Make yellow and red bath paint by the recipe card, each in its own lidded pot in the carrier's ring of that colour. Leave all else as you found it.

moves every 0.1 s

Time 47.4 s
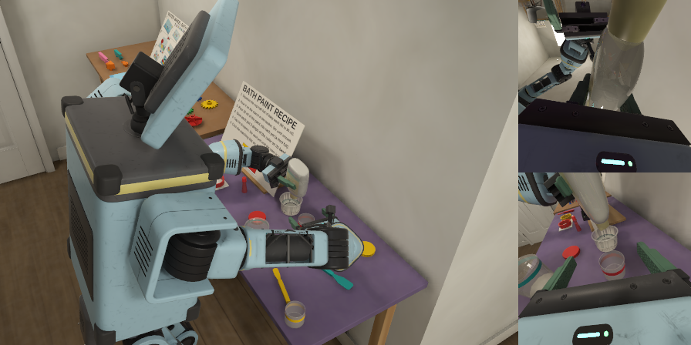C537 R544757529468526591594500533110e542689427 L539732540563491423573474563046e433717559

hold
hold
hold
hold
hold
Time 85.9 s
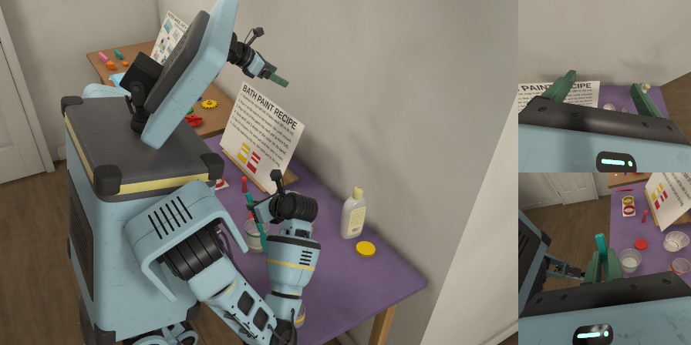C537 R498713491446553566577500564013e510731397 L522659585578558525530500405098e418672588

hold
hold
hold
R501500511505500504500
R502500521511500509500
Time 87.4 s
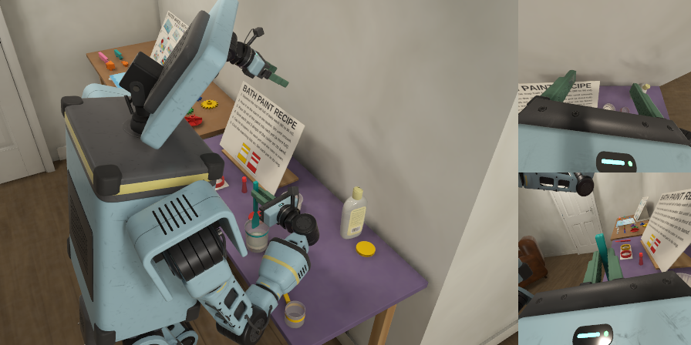C537 R501721515437500577577500563013e493736411 L522659585578558525530500405098e418672588

R499531500500500500500
R499530500
R500529500
R499525501
R492515508
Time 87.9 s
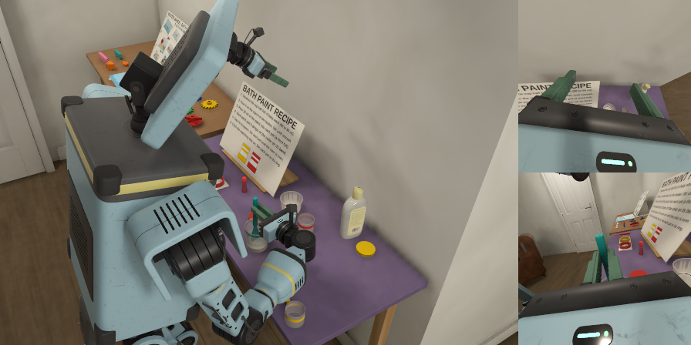C537 R501737516437500577577500563013e491736411 L522659585578558525530500405098e418672588

R489505514
R502500507
R518500493
R518500481
R509500477
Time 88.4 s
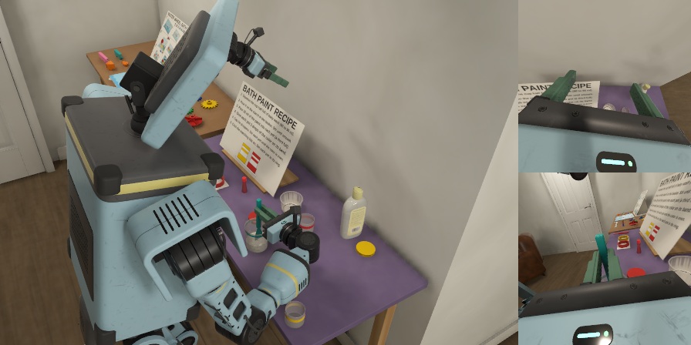C537 R505737513437500577577500563013e492736411 L522659585578558525530500405098e418672588

R492500489
R480499505
R482499519
R492500523
R508500511 L501500500
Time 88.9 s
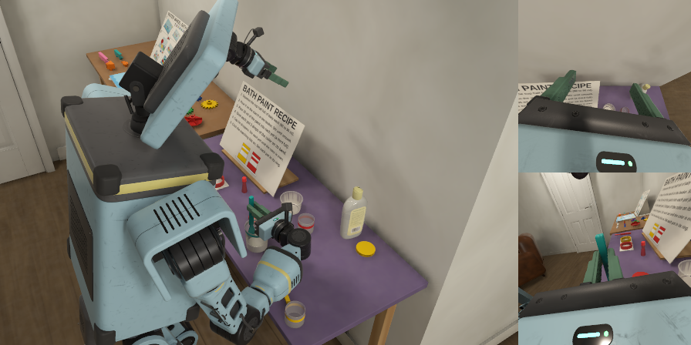C537 R499737519437499577577500563013e489736412 L522659585578557525530500405098e418672588

R520500495
R518501481
R508500477
R492500489
R481499505
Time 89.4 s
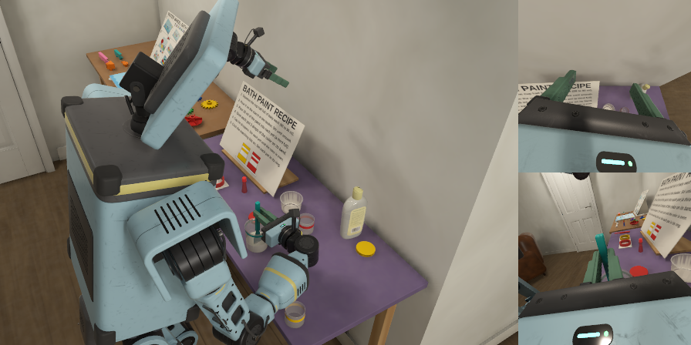C537 R502737512437500578578500563013e491737408 L522659584578557525530500405098e418672588

R482500519
R491500523
R508500511
R520500495
R518500481
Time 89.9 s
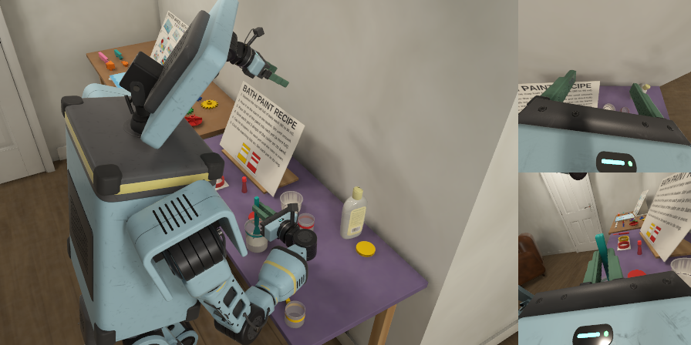C537 R504737516437500578578500563013e492736413 L522659585578558525530500405098e418672588

R508500477
R492500489
R480500505
R482500519
R492499523
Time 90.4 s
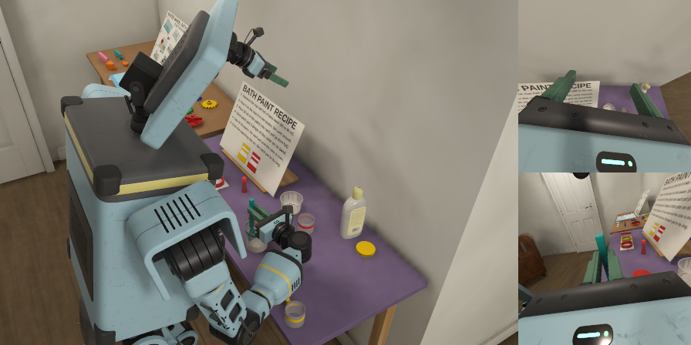C537 R498737517437500577577500563013e489737410 L522659585578557525530500405098e418672588

R508500511
R519501495
R518500481
R509500477e498503485
R492500489
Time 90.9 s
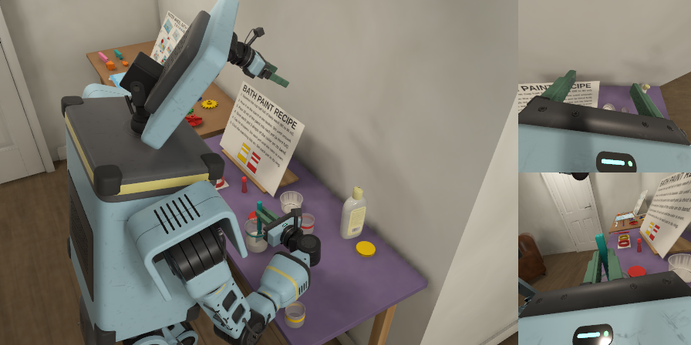C537 R505737512437500578578500563013e492736409 L522659585578558525530500405098e418672588

R480500505
R481499519
R492500523
R508500511
R520500495
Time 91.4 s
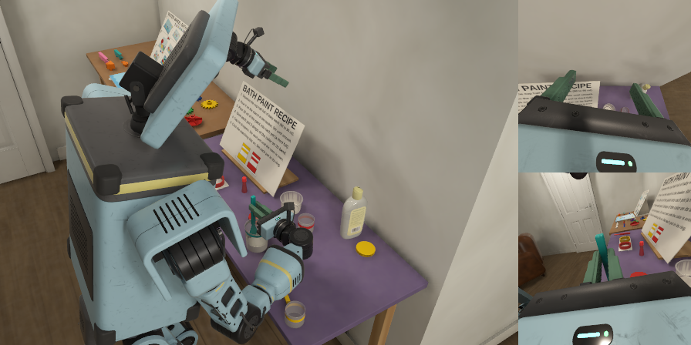C537 R501737518437500577577500563013e490736414 L522659585578558525530500405098e418672588

R518500481
R508500477
R492500489
R480500505
R482500519
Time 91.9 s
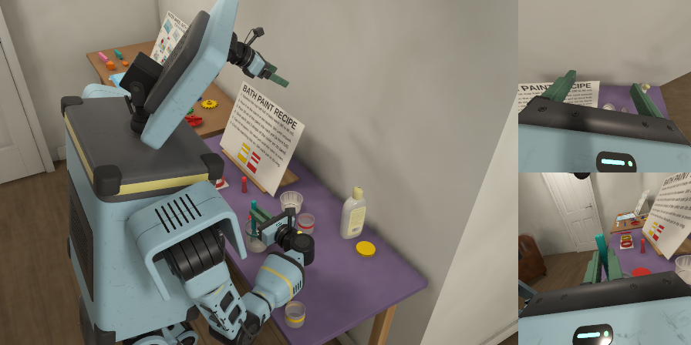C537 R499737514437500577577500563013e489737409 L522659585578558525530500405098e418672588

R492500523
R508500511
R520500495
R518500481
R508500477
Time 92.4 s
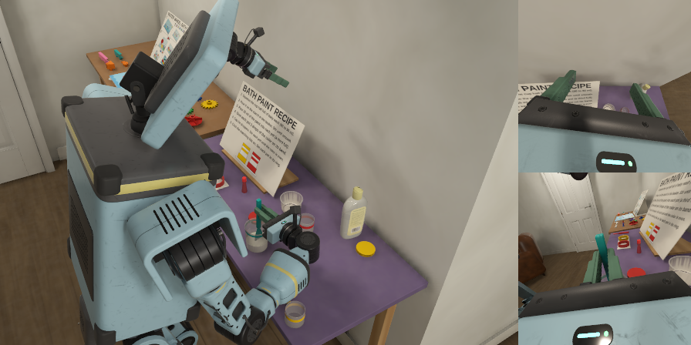C537 R505737513437500578578500563013e492736411 L522659585578558525530500405098e418672588

R492500489
R480500505
R482499519
R492500523
R508500511
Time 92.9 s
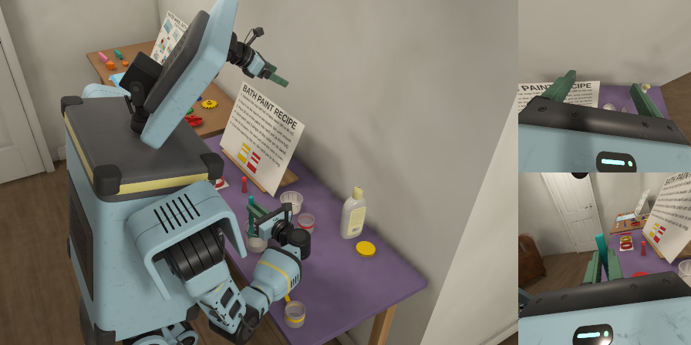C537 R498737519436500577577500564013e489737413 L522659585578557525530500405098e418672588

R520500495
R518500481
R508500477
R492500489
R480500505
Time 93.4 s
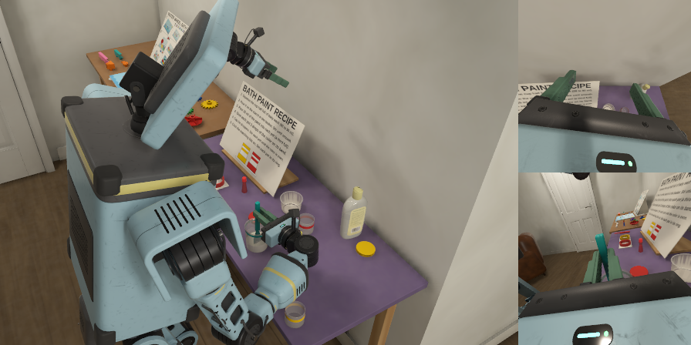C537 R502737512437500577577500563013e490737408 L522659584578557525530500405098e418672588

R482500519
R492500523
R508500511
R520500495500500500500
R518500481
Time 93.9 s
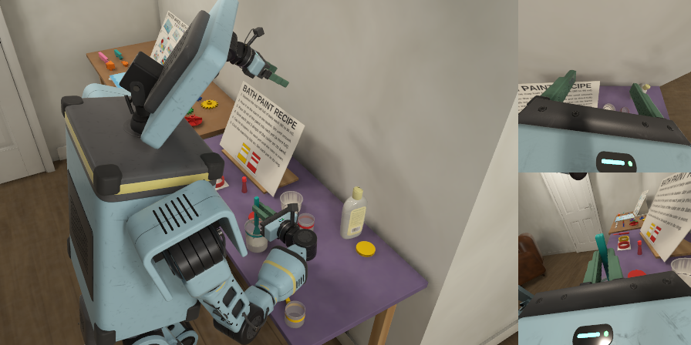C537 R503737516437500577577500563013e491736413 L522659585578558525530500405098e418672588

R508500477
R492500489
R481500503
R485499506
R495500502
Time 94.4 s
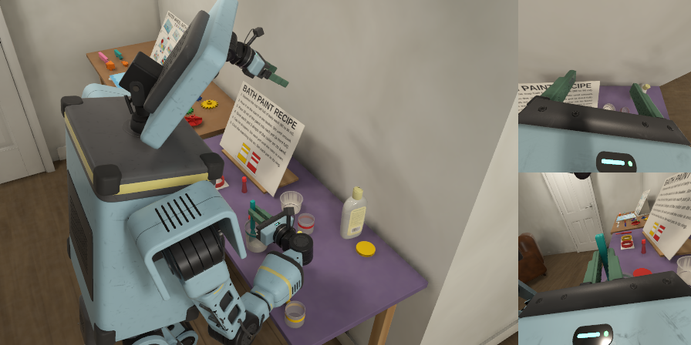C537 R499737513437500577577500563013e488737409 L522659585578557525530500405098e418672588

hold
R500500500
R499500502
R497500512
R497500521
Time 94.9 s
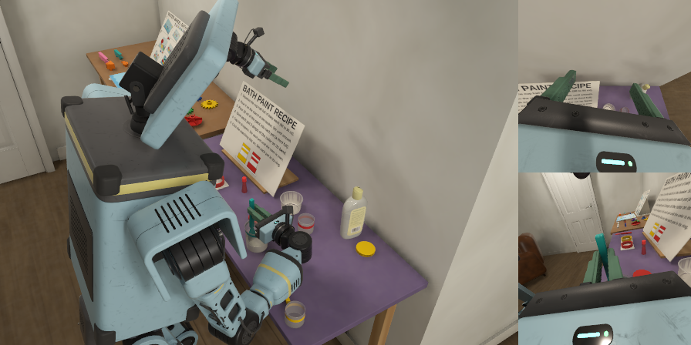C537 R498737517436499577577500564013e488737410 L522659585578558525530500405098e418672588

R507500512
R519500496
R519500482
R510500476
R494500487
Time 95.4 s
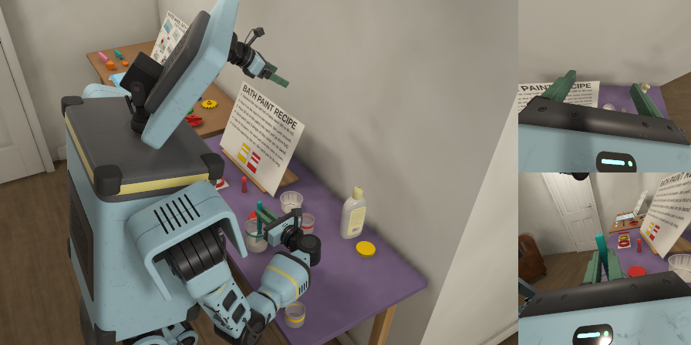C537 R505737511437500578578500563013e492736409 L522659584578558525530500405098e418672588

R480500504
R481499518
R491499524
R506500513
R519501496
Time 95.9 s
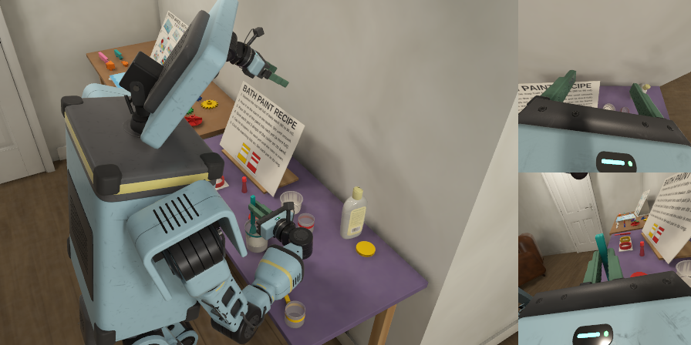C537 R501737518436500577577500564013e490736414 L522659585578558525530500405098e418672588

R519501482
R510500476
R494500487
R481500504
R481499518
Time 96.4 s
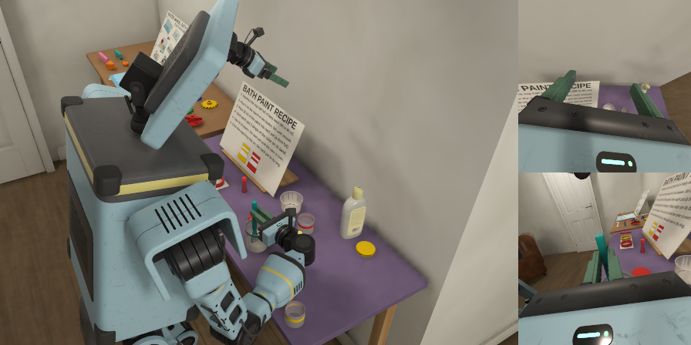C537 R500737514437500577577500563013e489737409 L522659584578558525530500405098e418672588

R490499524
R506500513
R520500496
R519501482
R509500476
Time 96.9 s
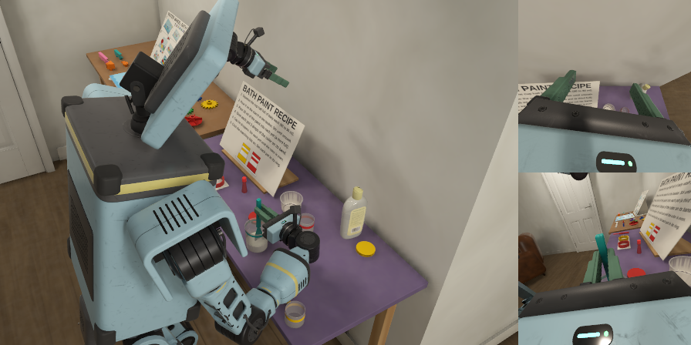C537 R505737514437500577577500563013e492736412 L522659585578558525530500405098e418672588

R494500487
R481500504
R481500518
R490499524
R506500513
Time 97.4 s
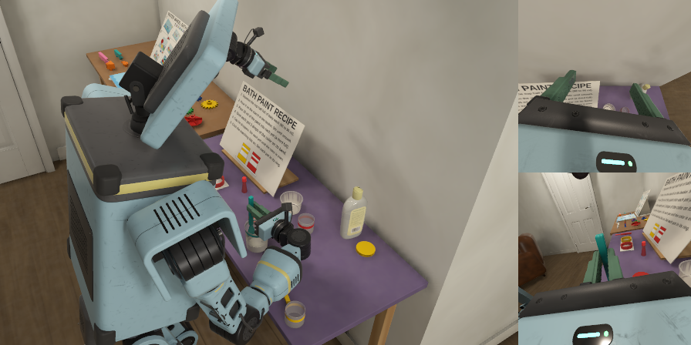C537 R498737519436499577577500564013e489737413 L522659585578557525530500405098e418672588

R520500496
R519500482
R509500476
R494501487
R481500504
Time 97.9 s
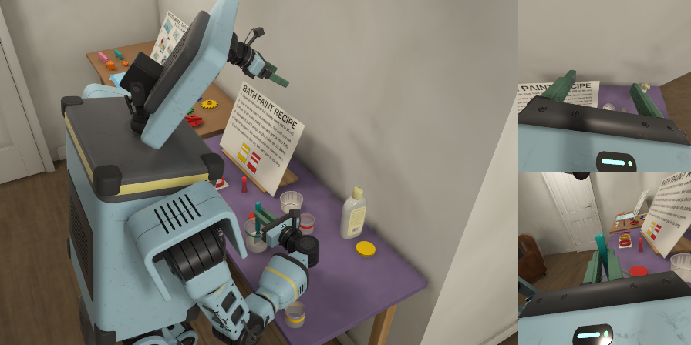C537 R502737512437500577577500563013e491737408 L522659584578557525530500405098e418672588

R481499518
R491499524
R506500513
R519501496
R519501482
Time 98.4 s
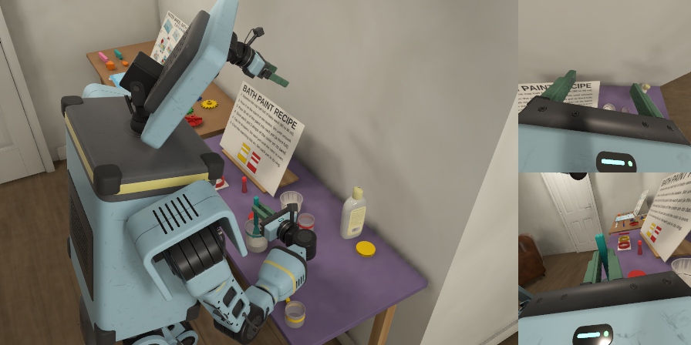C537 R503737517437500577577500563013e491736413 L522659585578558525530500405098e418672588

R510500476
R494500487
R481499504
R480499518
R490500523
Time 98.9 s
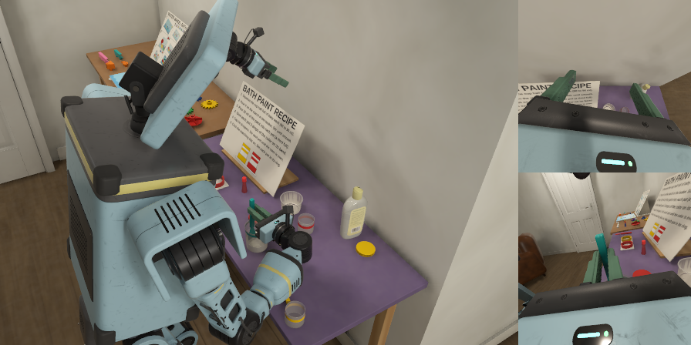C537 R499737515437500577577500563013e489737410 L522659585578557525530500405098e418672588

R506500513
R520500497
R519501482
R509500476
R493500487
